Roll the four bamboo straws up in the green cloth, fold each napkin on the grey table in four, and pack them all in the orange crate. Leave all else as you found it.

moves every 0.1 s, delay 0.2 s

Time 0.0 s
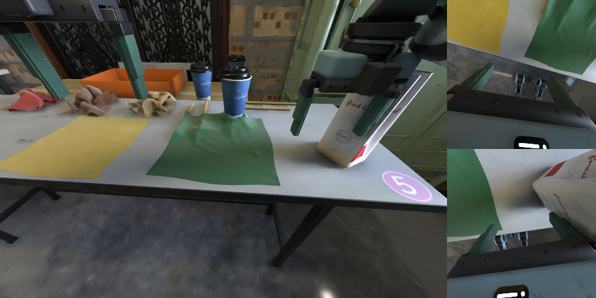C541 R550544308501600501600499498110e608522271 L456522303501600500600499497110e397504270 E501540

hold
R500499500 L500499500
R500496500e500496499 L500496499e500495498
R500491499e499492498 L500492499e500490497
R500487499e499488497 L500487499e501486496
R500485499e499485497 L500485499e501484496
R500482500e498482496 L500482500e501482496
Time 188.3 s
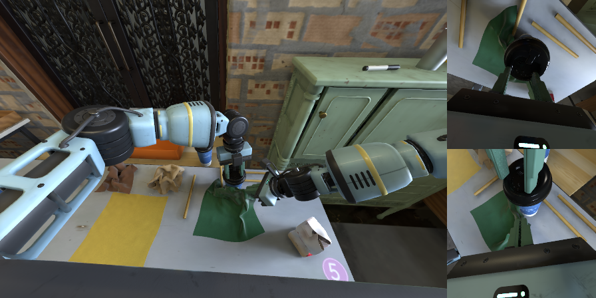C546 R523632319445577533551500586002e608537285 L512620332506598484597498525044e441551307 E503545

R499502501 L495503500
L496500500
L497498500
L498495501500501502521
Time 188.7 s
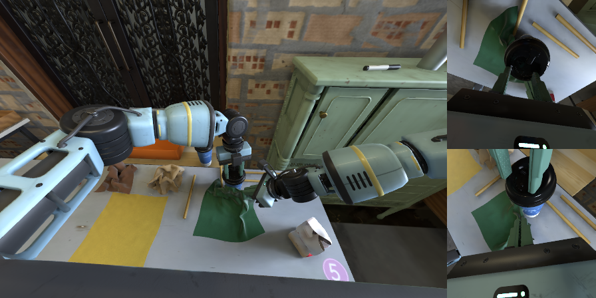C546 R521632318445577533551500586002e607538285 L511620331506598484597498525044e440551307 E503545

L500494502503505501500e504491500
L502495503506509501535
L502497504507511501500
L502497504507512501531
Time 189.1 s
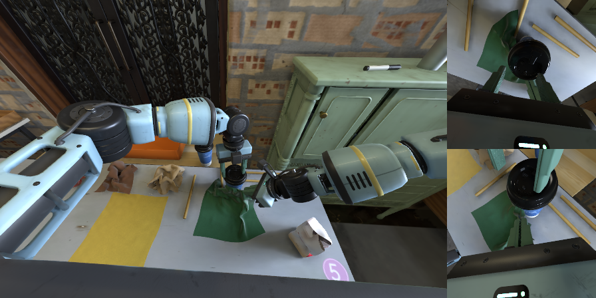C546 R521632318445577533551500586002e607539285 L511618332503599486598500520072e441549307 E503545

L502496504508512501500
L502497504507511501500
L501498502504506501500
hold
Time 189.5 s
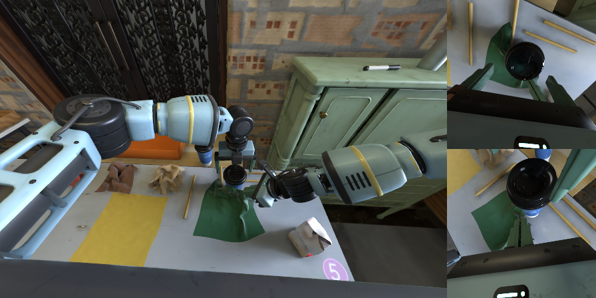C546 R521633318445577533551500586002e607539285 L511616333500600496600500505110e441546306 E503545

hold
L500501500500500500500
L500502501
L501505502
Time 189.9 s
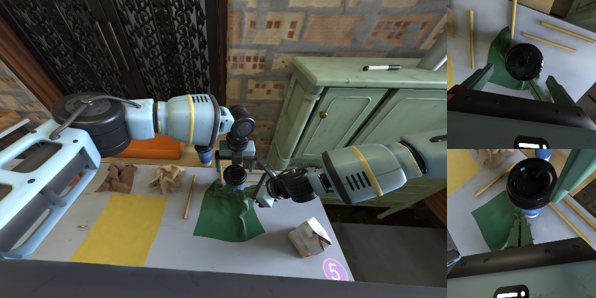C546 R521633318445577533551500586002e607539285 L512616334499600500600501499110e442545306 E503545

L502508504
L502509504
L502510504
L502511503
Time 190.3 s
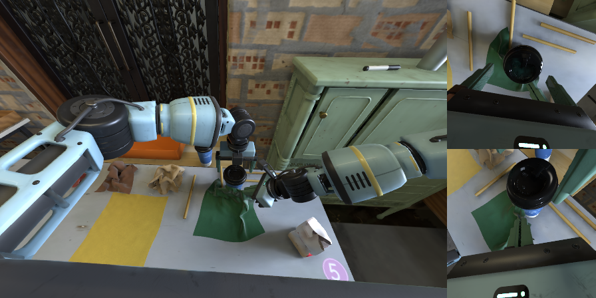C546 R521633318445577533551500586002e607539285 L512618335499600500600501499110e443546306 E503545

L501512501
L500512500
L500512499
L500511499e501503500
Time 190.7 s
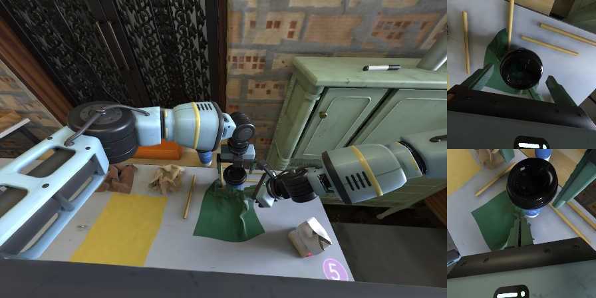C546 R521633318445577533551500586002e607539285 L513622336499600500600501499110e444549306 E503545

L500510500e502502500
L500507501
hold
hold
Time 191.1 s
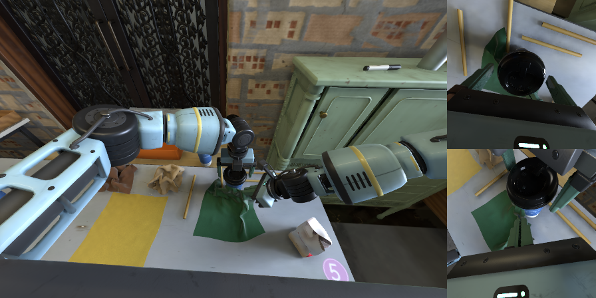C546 R521633318445577533551500586002e607539285 L513627336499600500600501499110e445551306 E503545

hold
L500500499500500500497
hold
L500500500500500500497
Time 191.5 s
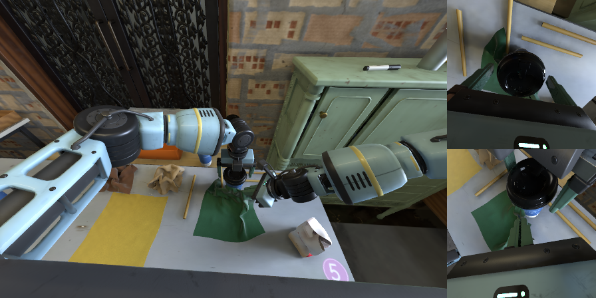C546 R521632318445577533551500586002e607539285 L513627336499600500600501499110e445551306 E503545

hold
L500500500500500500497
hold
L500500500500500500497
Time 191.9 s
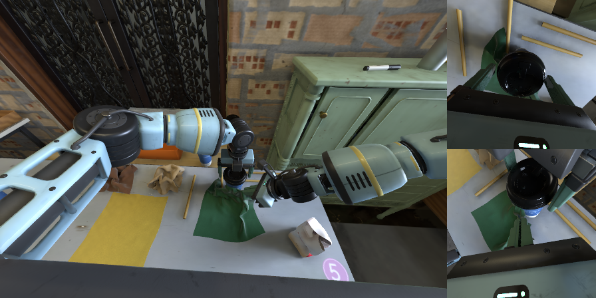C546 R521633318445577533551500586002e607539285 L513627336499600500600501499104e445551306 E503545

hold
L500500500500500500497
hold
L500500500500500500497
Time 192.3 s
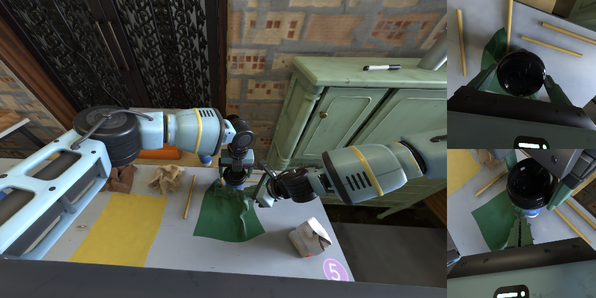C546 R521633318445577533551500586002e607539285 L513627336499600500600501499096e445551306 E503545

hold
hold
hold
L500498500
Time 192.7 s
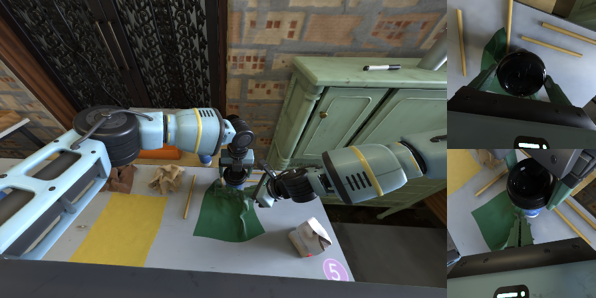C546 R521633318445577533551500586002e607539285 L513627336500600500600500499096e445551306 E503545

L500496500
L500493500
L500492500
L500493500
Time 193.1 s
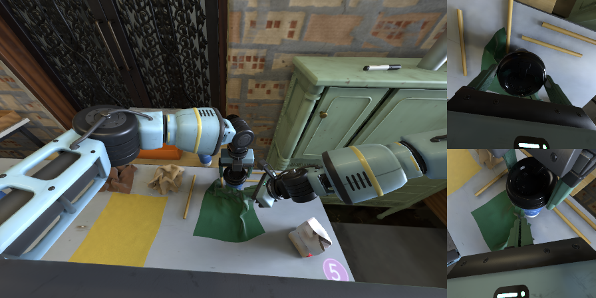C546 R521633318445577533551500586002e607539285 L513626336499600500600501499096e445551306 E503545

L500493500
hold
L500497500
hold
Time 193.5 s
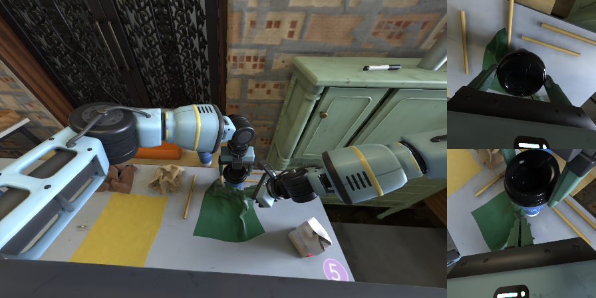C546 R521633318445577533551500586002e607539285 L513624336499600500600501499096e444550306 E503545

hold
hold
R498502497500505500500 L500499500500505500500
R495503494500510500500e500513501 L500499500500510500500
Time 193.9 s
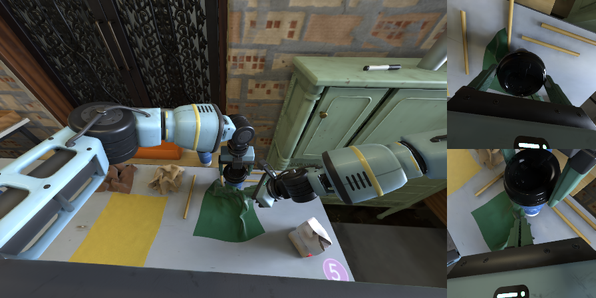C546 R521633318445577533551500586002e607539285 L513624336499600500600501499096e444549306 E503545

R494503492500512500500e500517501 L500499500500512500500
R495502492500513500500 L500499500500512500500
R496503493500513500500 L500500500500511500500
R495503493500513500500 L500499500500511500500
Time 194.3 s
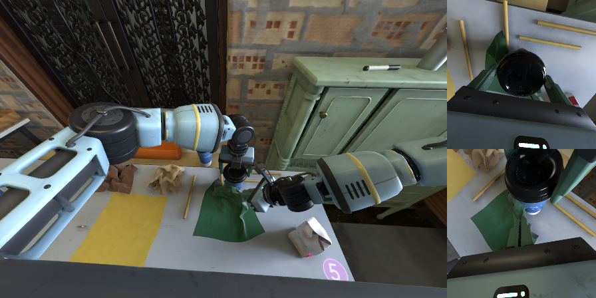C546 R519634316450577540563500578002e607543286 L513624336500600500599500485096e444550306 E503545

R494503492500513500500 L500499500500511500500
R493503492500512500500 L500499500500512500500
R490503494500511500500 L500499500500513500500
R487503496500511500500 L500499500500514500500
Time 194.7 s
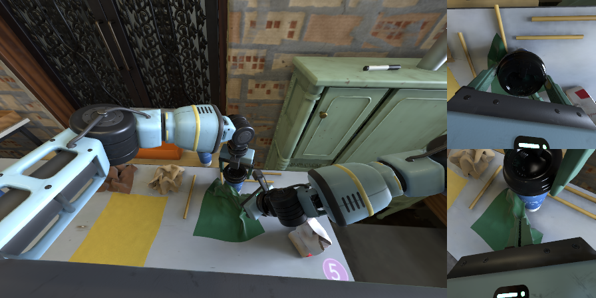C546 R517635313459577549577500564002e606552286 L513624336500600500595500469096e444550306 E503545

R486503497500511500500e477512510 L500499500500514500500e501497500
R485503497500510500500 L500498501500514500500
R485503497500510500500 L500498501501514500500
R485503497500511500500 L499499500501515500500
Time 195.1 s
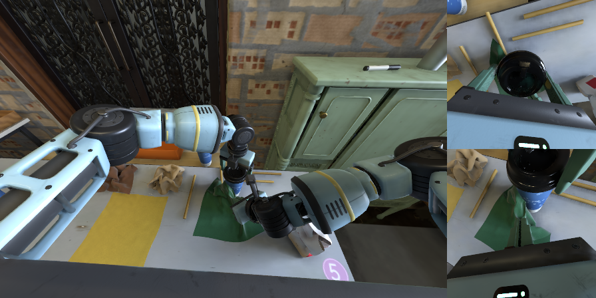C546 R511636312467577555586500550002e599558290 L513624336500600499586500450096e444551306 E503545

R485503497500511500500 L499499500500515500500
R486503497499509500500 L500499501500513500500
R492503497499505500500 L501500501501508500500
R497503498 L501502500
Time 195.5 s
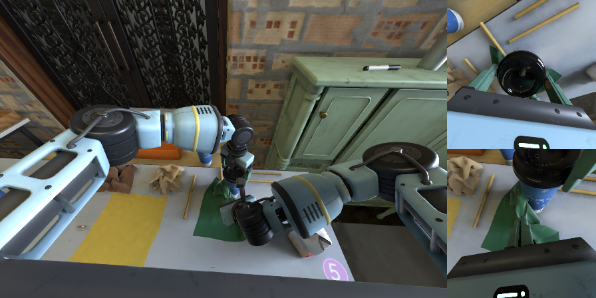C546 R505637311476576560593500536002e589564293 L513624336500600499573500432096e444551306 E503545

R500504498 L500503500
R500504498 L500503501
R500504499 L500503501
R500504499 L500503500
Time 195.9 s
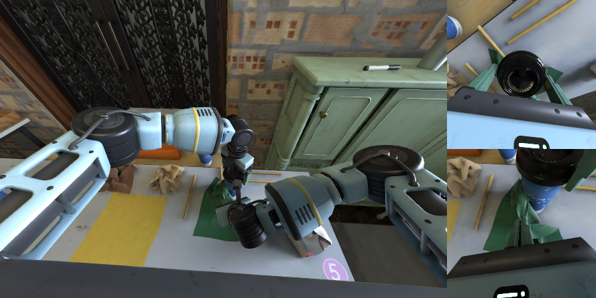C546 R503638311478576561594500533002e585567293 L513626336500600500570500429096e444552306 E503545

L500502500500500501500
hold
L500502501
hold
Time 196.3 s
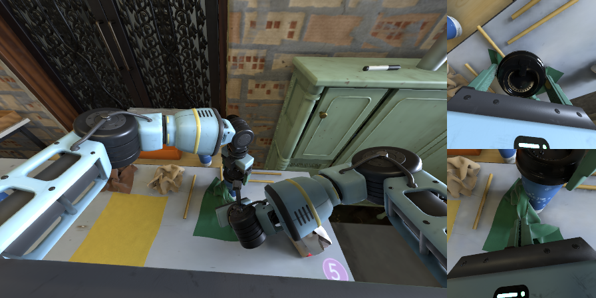C546 R503639311478576561594500533002e585568293 L513626336500600500570500429096e444552306 E503545

hold
R501499498499500500514
R501498497499500500528e498496501
hold
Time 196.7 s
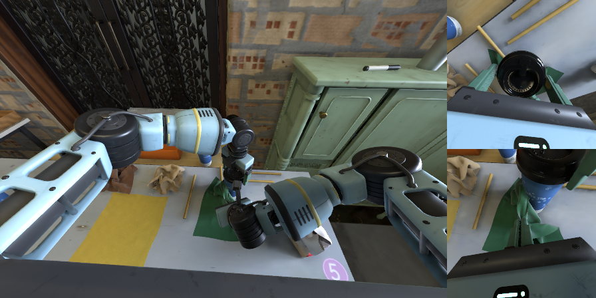C546 R503639311478576561594500533004e585568293 L513626336500600500570500428096e445552306 E503545

R501497499500499500514
R506493496501495500500
R511488493502491500510
R514486492502489501500
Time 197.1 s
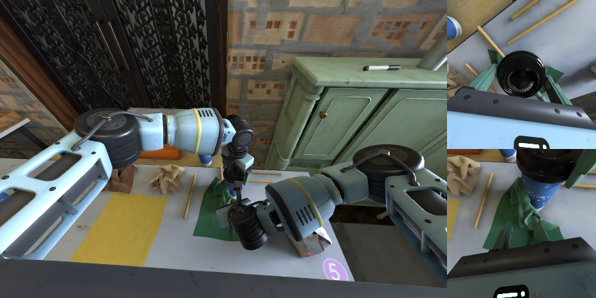C546 R504638309478577560594500534040e585567294 L513626336500600500570500428096e445553306 E503545

R515487494502488501507
R516492499502486502500e531482490
R518497504503484502506e534482486
R519498507503484502500
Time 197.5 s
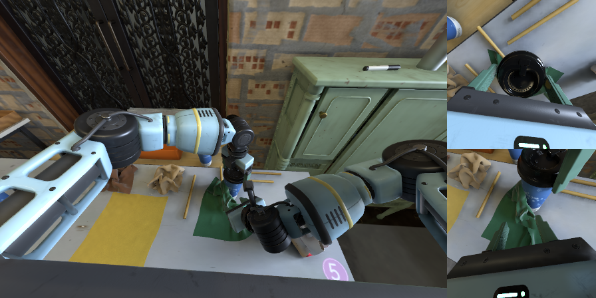C546 R510633306467574558587500550057e595561291 L513626336500600500570500428096e445552306 E503545

R519498507502484502506
R519499507502484502500
R520499507502484503506e532494476
R520499507502484503500
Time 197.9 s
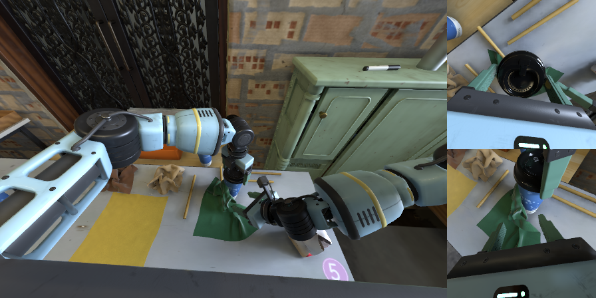C546 R518632309451571551572501569069e610554284 L513627336500600500570500428096e445553306 E503545

R518498505502485503500
R511498503502490501500
hold
R500500501
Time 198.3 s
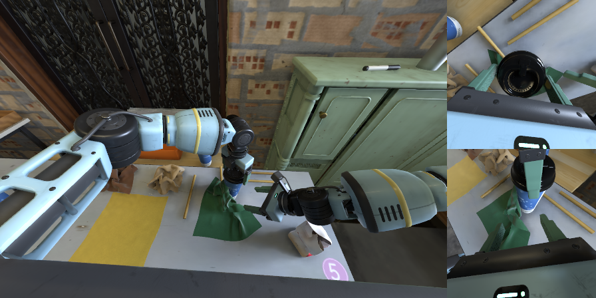C546 R526631311438567541555500583075e621550275 L513626336500600500570500428096e444553306 E503545

hold
hold
hold
hold
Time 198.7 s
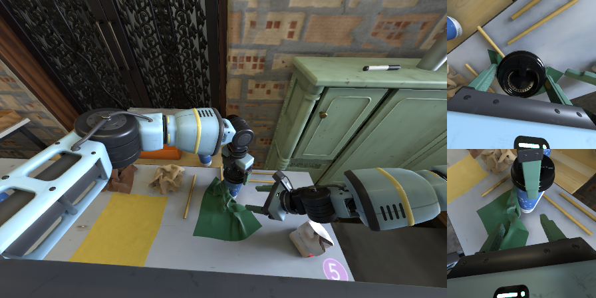C546 R526631311438567540554500584075e622549275 L513626336500600500570500428096e445553306 E503545

hold
hold
hold
hold
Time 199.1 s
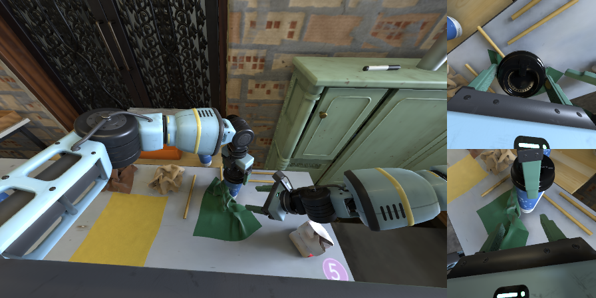C546 R526631311438567540554500584075e622549275 L513626336500600500570500428096e445553306 E503545

hold
hold
hold
hold
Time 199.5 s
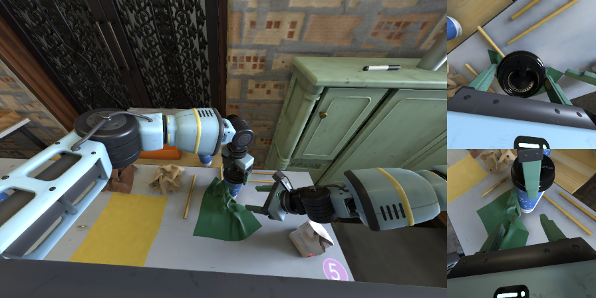C546 R526631311438567540554500584075e622549275 L513626336500600500570500428096e445553306 E503545

hold
R503502510500493502504 L497502498
R506503519501486504508 L496502495
R508502524502483505500 L495502495
